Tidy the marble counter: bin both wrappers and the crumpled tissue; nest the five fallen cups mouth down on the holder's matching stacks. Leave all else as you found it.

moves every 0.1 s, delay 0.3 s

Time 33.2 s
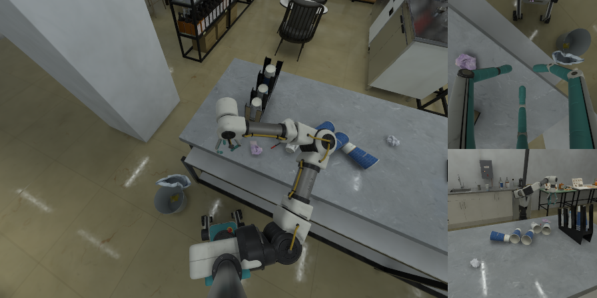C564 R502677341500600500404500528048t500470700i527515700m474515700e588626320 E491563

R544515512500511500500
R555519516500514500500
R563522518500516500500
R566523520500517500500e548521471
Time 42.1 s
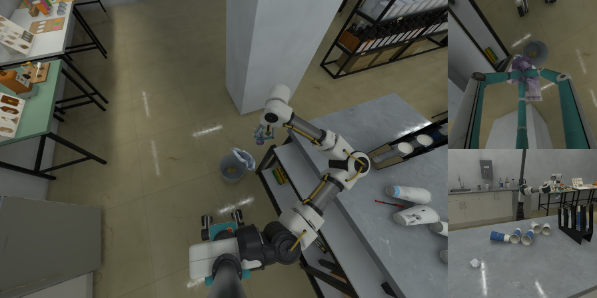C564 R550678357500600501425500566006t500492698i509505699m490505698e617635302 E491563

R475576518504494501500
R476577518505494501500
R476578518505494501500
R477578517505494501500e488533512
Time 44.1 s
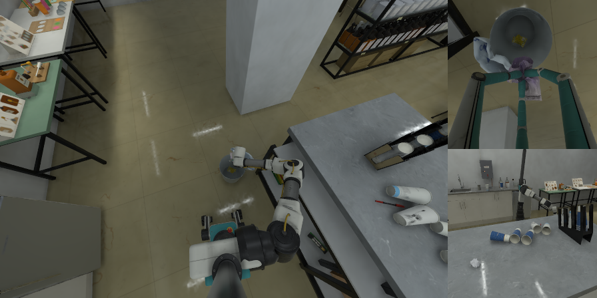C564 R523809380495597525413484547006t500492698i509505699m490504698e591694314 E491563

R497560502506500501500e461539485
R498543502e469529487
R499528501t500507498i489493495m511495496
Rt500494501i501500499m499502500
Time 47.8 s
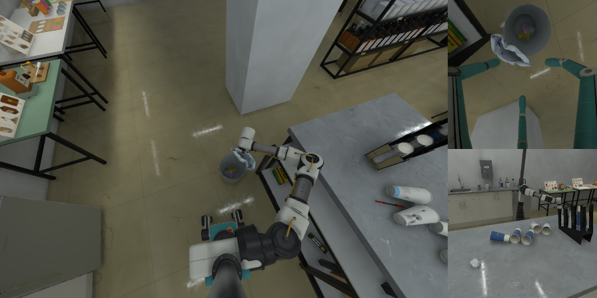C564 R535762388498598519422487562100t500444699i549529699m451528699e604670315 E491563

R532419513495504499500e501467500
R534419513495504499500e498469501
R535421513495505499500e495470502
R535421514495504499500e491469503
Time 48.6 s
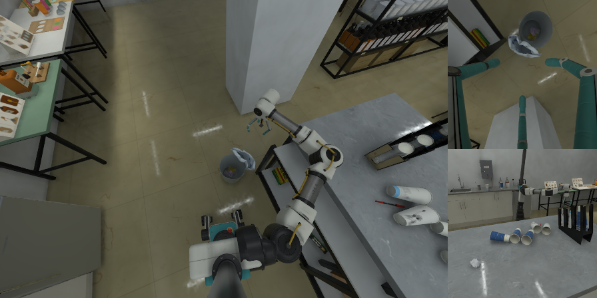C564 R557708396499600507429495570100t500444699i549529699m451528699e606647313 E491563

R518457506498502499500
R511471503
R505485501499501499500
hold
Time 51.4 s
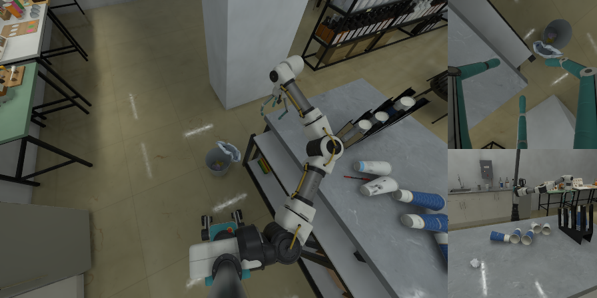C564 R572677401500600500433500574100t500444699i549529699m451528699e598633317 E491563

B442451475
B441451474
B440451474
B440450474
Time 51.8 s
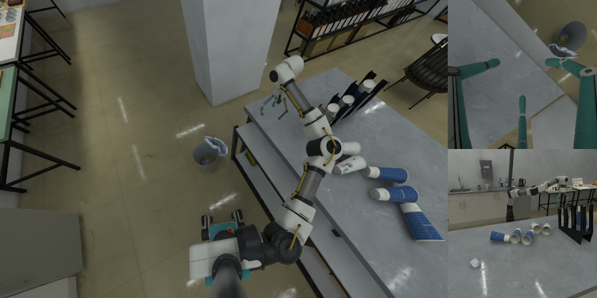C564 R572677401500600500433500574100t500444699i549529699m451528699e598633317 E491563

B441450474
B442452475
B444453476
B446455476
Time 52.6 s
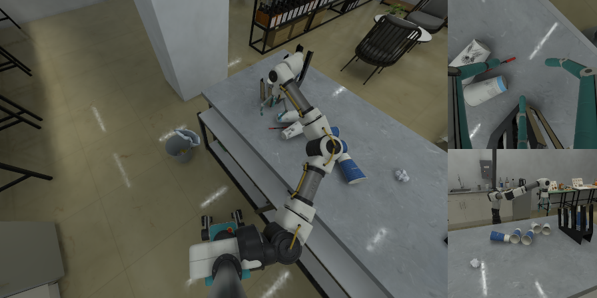C564 R570677401500600500433500574100t500444699i549529699m451528699e596633317 E491563

B464469484
B468473486
B473477488
B478481490
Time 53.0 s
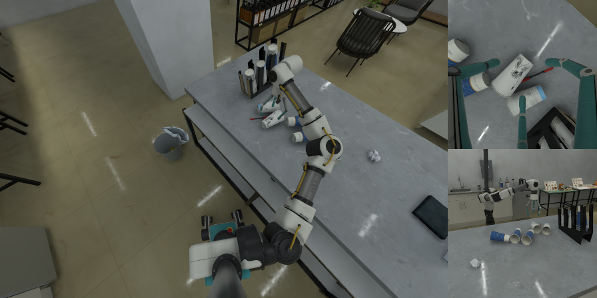C564 R570677401500600500433500574100t500444699i549529699m451528699e596633317 E491563

B483486492
B488490495
B494495497
hold
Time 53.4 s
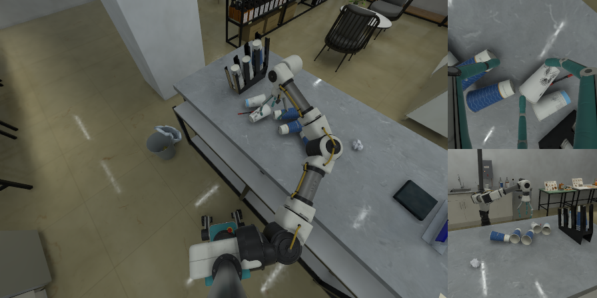C564 R569677402500600500433500574100t500444699i549529699m451528699e595633317 E491563

hold
hold
hold
hold
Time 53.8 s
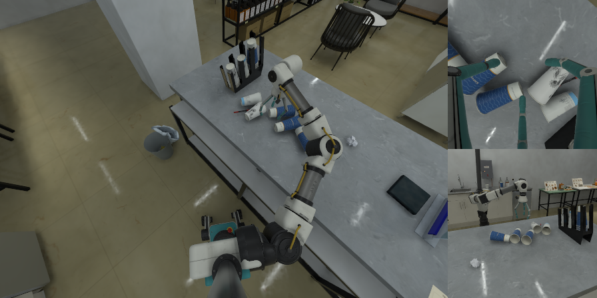C564 R569677401500600500433500574100t500444699i549529699m451528699e595633317 E491563

hold
hold
hold
R514499495502501499500
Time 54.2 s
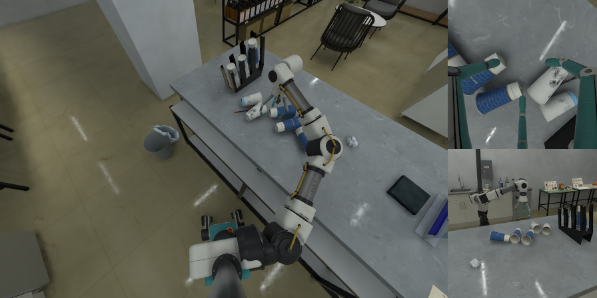C564 R570677401501600500433500574100t500444699i549529699m451528699e597633317 E491563

R530499492505502498500
R551498487508504497500
R564498485510505496500
R572498483511506496500e548512462
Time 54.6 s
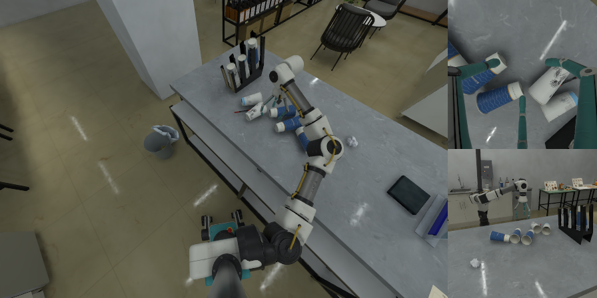C564 R573677401501600501433500574100t500444699i549529699m451528699e598633316 E491563

R576499482511506495500e546512459
R577500482511507495500e542512458
R577501481511507495500e538514459
R577502481510507495500e533515460
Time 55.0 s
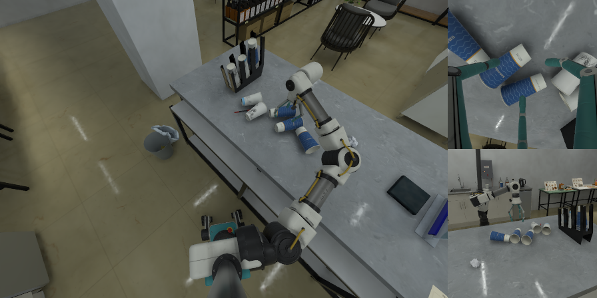C564 R594677397506599512438494578100t500444699i549529699m451528699e612637306 E491563

R577503481509507495500e529515462
R577505481508508496500e524514465
R577508481506509496500
R577510480505510496500
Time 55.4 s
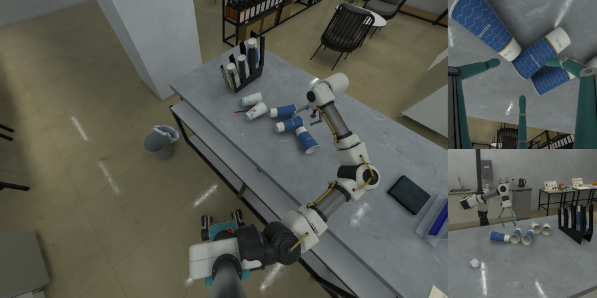C564 R621678392513596524443487581100t500444699i549529699m451528699e626641292 E491563

R576511479505510496500
R576512479504511497500
R576513479503511497500
R576514479503511497500
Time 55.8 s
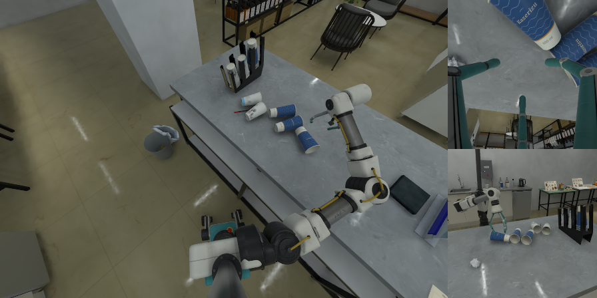C564 R648681387519594529452483586100t500444699i549529699m451528699e633646281 E491563

R575515479503511497500
R574514478503511498500
R571513479503511498500
R563512482502509498500
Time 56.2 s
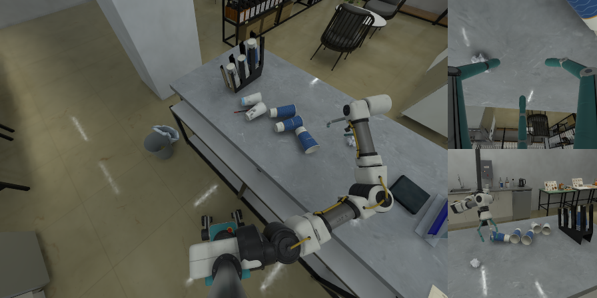C564 R675686381525592530462481591100t500444699i549529699m451528699e637649274 E491563

R552510484502508497500
R537506488501506498500e496497510
R524503492501504498500e496496509
hold
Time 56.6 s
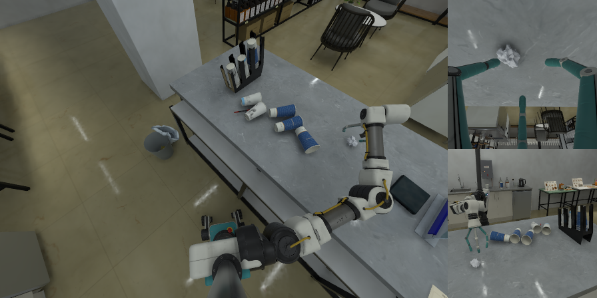C564 R699691374530591529473479594100t500444699i549529699m451528699e637650273 E491563

R504499497
hold
hold
hold
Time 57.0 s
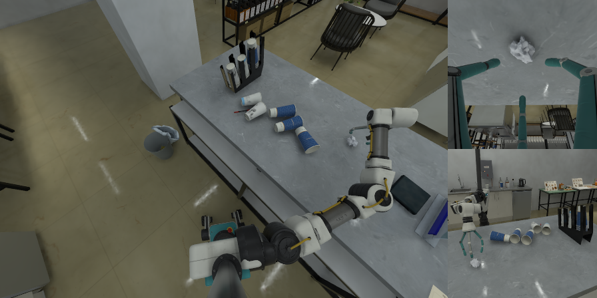C564 R708693372533590528477479595100t500444699i549529699m451528699e636649274 E491563

R497512499
R496525499
R496537499
R496539499
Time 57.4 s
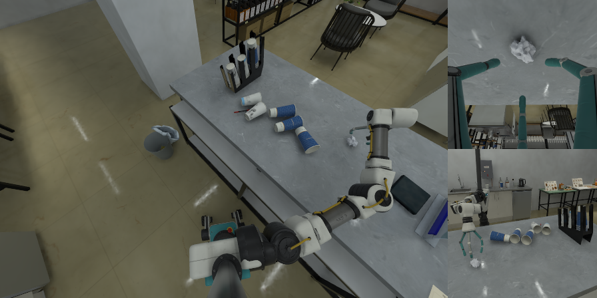C564 R708693372533590528477479595100t500444699i549529699m451528699e636649274 E491563

R497533498
R497524498t500504500i497498500m502498500
R497513498t500509500i493495500m507495500
Rt500513500i489493500m510494500
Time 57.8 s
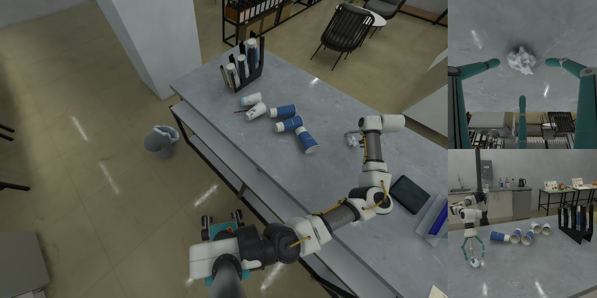C564 R707705372533590528477479595100t500444699i549529699m451528699e637652271 E491563

Rt500512500i489494500m511494500
R499498498t500512500i489494500m511494500
Rt500512500i490494500m510494500
Rt500511500i490494500m510494500
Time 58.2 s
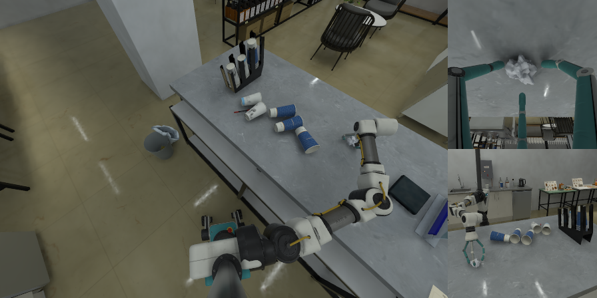C564 R707710372533590528477479595079t500455699i540523699m459523699e638654270 E491563

Rt500511500i490494500m510494500
Rt500511500i490494500m510494500
Rt500511500i490493500m510494500
Rt500512500i489493499m511494500
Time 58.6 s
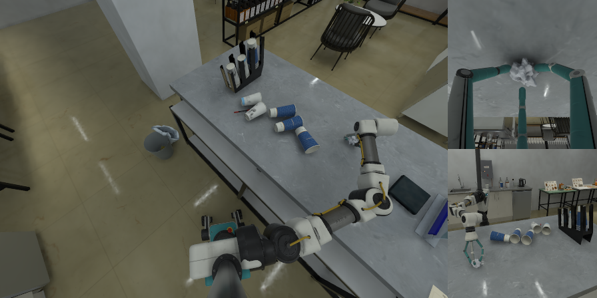C564 R707710372533590528477479595050t500470699i528517699m472516699e638654270 E491563

Rt500499500i499499499m512494500
Rt500506498i491494497m507496497
Rt500511497i486490496m511494496
R498496499
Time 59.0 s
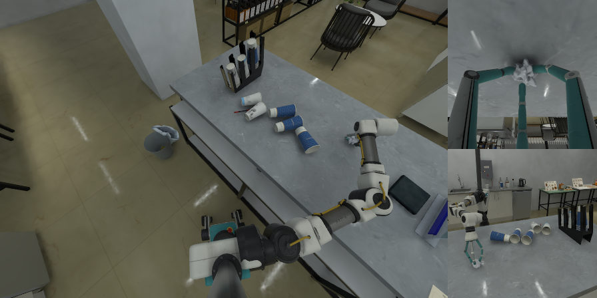C564 R707710372533590528477479595037t500478701i524515701m479512701e638654270 E491563

R498484499
R498468499m509495497
R495451499
R489442501500499500500
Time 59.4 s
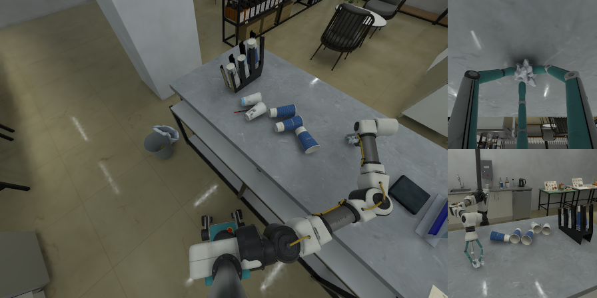C564 R707710372533590528477479595032t500480700i522514700m482510700e638653270 E491563

R472446506499497500500
R453456511498494500500
R436470515498491501500e499494503
R426479518498489502500e500495503
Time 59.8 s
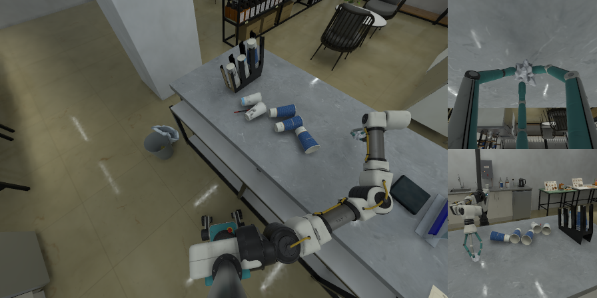C564 R705695373533590529476479595032t500480700i522514700m482510700e637651272 E491563

R422485518498488502500e497496505
R421487519497488502500e496496510
R420488520497488502500e494494514
R420488519497488503500
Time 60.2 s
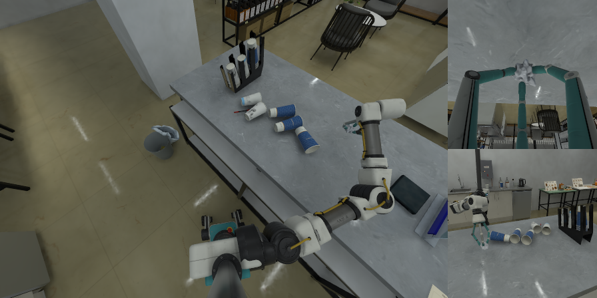C564 R684685379529591530467480592032t500480700i522514700m482510700e637649273 E491563

R420489516497488503500
R420489514496488503500
R419491511496488503500
R418491509495487502500
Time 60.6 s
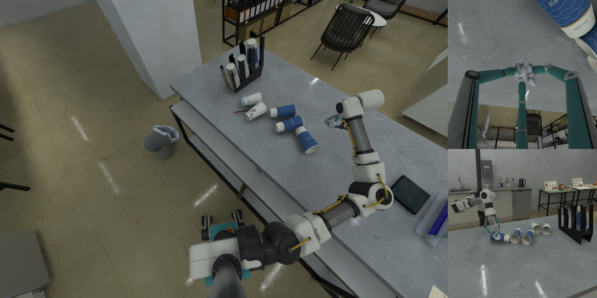C564 R657681385523592531455482587032t500480700i522514700m482510700e635647276 E491563

R418493505495487502500e487491523
R418493502494486502500e485490524
R418494499493486503500e483489525
R418495497492486503500e481490526
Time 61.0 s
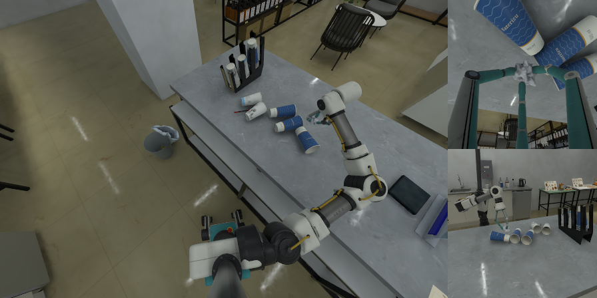C564 R630679389517594529443485581032t500480700i522514700m482510700e632645283 E491563

R418497495492486502500e479490528
R418497492492486502500e478490527
R418497490492486502500e475490529
R418497489491486502500e472490530
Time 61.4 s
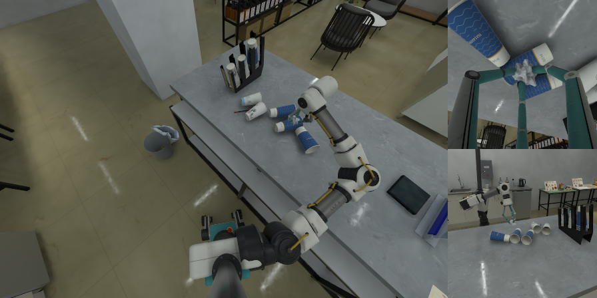C564 R602678389510597523431490571032t500480700i522514700m482510700e626641291 E491563

R418498489491486502500e469490531
R418499489491485502500e466490531
R419499490491486502500e463490531
R421498490492486502500
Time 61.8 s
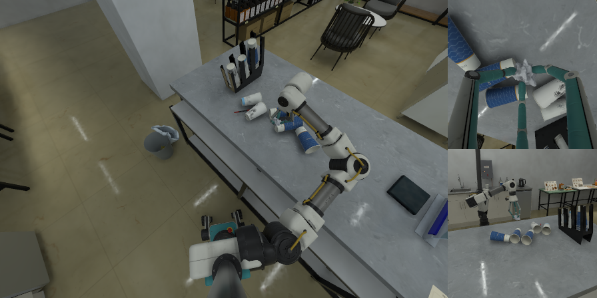C564 R574677386505599515420495560032t500480700i522514700m482510700e618637301 E491563

R429498491493488502500
R441499492494490502500
R458499493495493502500
R473499495497495501500
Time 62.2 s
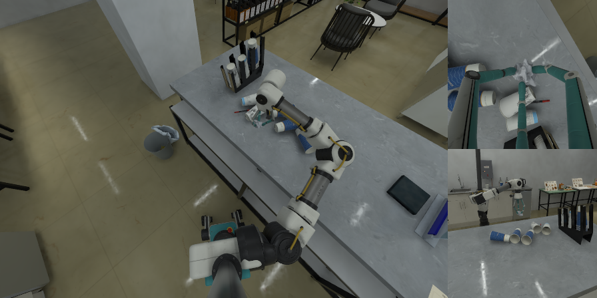C564 R550677382502600507412499548032t500480700i522514700m482510700e605633311 E491563

R486499497
hold
hold
hold
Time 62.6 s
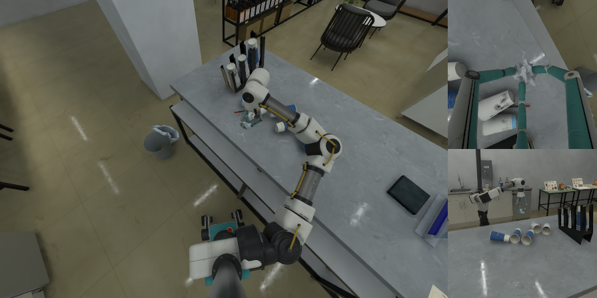C564 R533677380500600500408500538031t500480700i522514700m482509700e596632318 E491563

hold
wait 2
B502500501
B507501505
B514503511
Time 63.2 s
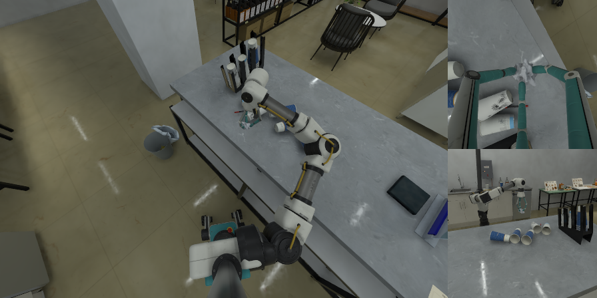C564 R533677380500600500407500538031t500480700i522514700m482509700e595632318 E491563

B522505518
B529507524
B537509529
B544511535
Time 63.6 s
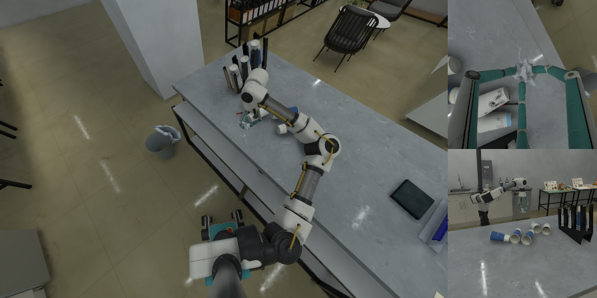C564 R532677380500600500407500538031t500480700i522514700m482509700e594632319 E491563

B550513540
B555514545
B560515548
B565516552
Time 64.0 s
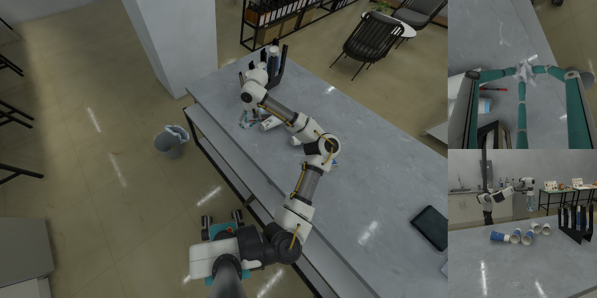C564 R532677380500600500407500538031t500480700i522514700m482509700e596632315 E491563

B568518555
B571519557
B573519559
B574519560
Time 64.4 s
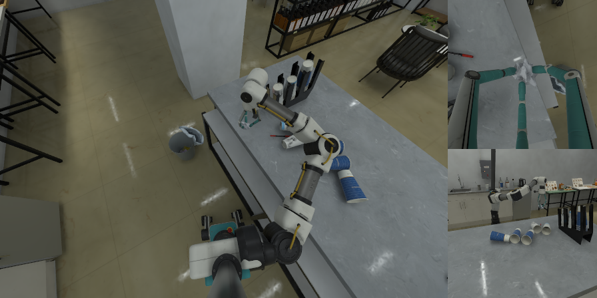C564 R532677380500600500407500538031t500480700i522514700m482509700e597632313 E491563

B574520560
B573520560
R498498498 B572519559
B570518557
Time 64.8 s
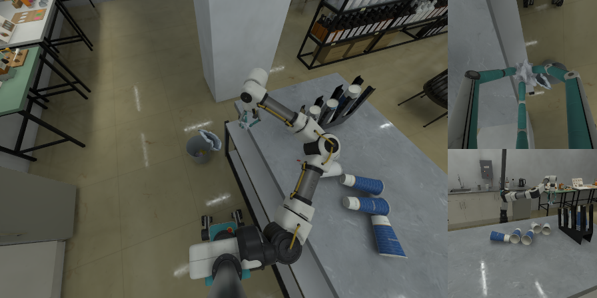C564 R532677380500600500407500538031t500480700i522514700m482509700e597632312 E491563

B567518554
B563517551
B559515547
B554513543
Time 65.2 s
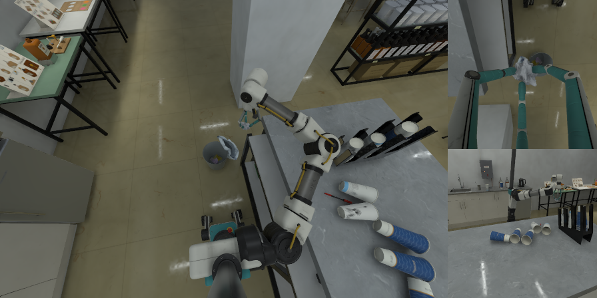C564 R532677379500600500407500538031t500480700i522514700m482509700e594632318 E491563

B547511539
B541510534
B534508528
B527506521
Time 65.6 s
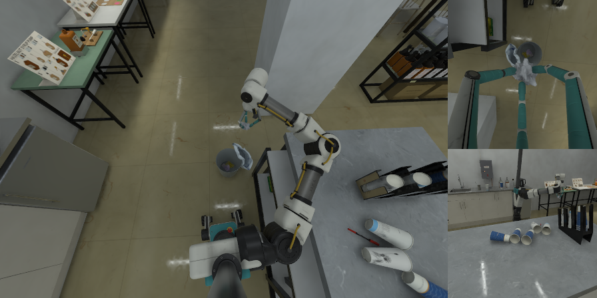C564 R532677379500600500407500538031t500480700i522514700m482509700e597632314 E491563

B519504516
B512503510
hold
hold
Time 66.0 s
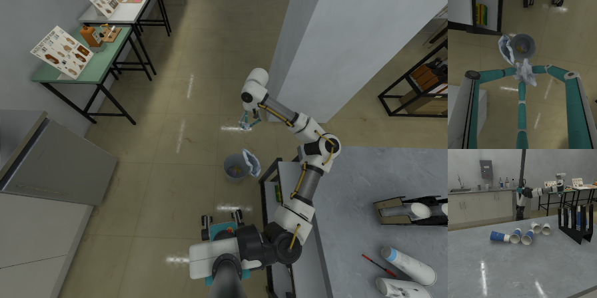C564 R533677379500600500407500538031t500480700i522514700m482509700e597632316 E491563

hold
hold
hold
hold
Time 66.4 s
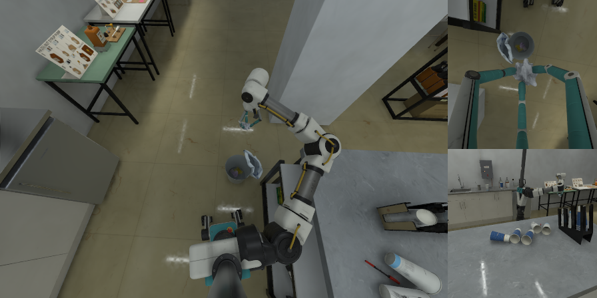C564 R533677380500600500407500538031t500480700i522514700m482509700e596632318 E491563

hold
hold
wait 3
R499514499501500500500e504500498
R498531500502500500500e509505496
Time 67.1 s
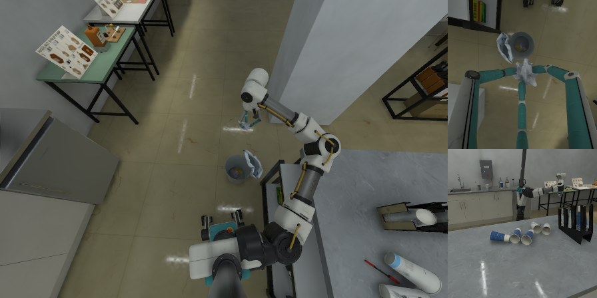C564 R533677380500600500407500538031t500480700i522514700m482509700e595632318 E491563

R498552501503500500500e513515496
R498565502504500501500e514526498
R497575502504499501500
R497579502504499501500
R496581502504499501500
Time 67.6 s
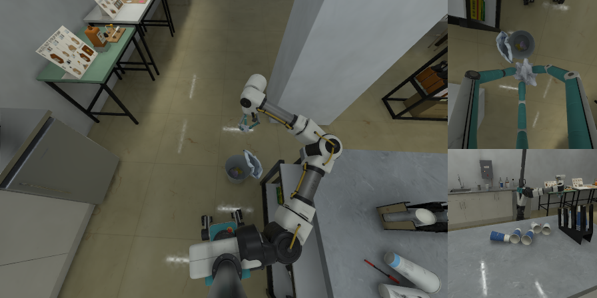C564 R532686381500600502407500538031t500480700i522514700m482509700e597634318 E491563

R497581502505500501500
R497581502505500501500
R498581501505500501500
R497581501505499501500
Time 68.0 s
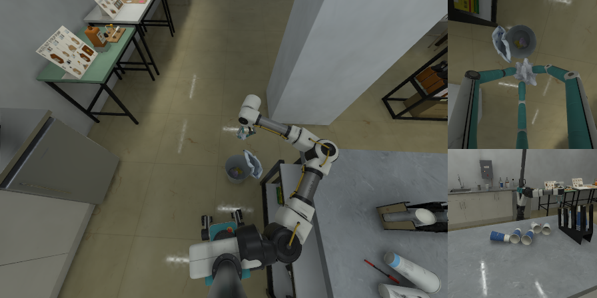C564 R531713382500600506407497537031t500480700i522514700m482509700e601646317 E491563

R497582500505499501500
R497581501506500501500e497538498
R498581500506500501500e495537498
R498581500506500501500e493537498
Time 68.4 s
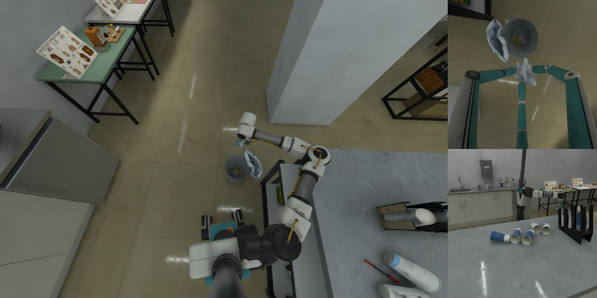C564 R531741384499599511407495537031t500480700i522514700m482509700e602659317 E491563

R499582499506500501500e491540497
R499582499506500501500
R499581499506500501500
R499581499506500501500
